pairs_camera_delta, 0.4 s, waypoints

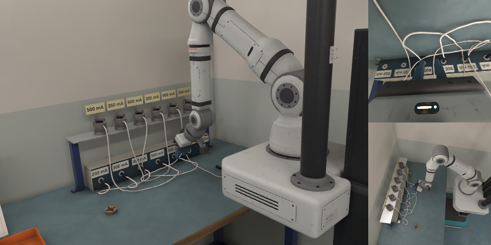R -13 125 1309, -34 63 70, -80 20 -57, 26. Camera 545, -6 -96 -26

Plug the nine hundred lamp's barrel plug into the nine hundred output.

position x=+164 y=+8 z=-2 rotation rx=+0.1 ry=+3.7 rz=+1.0
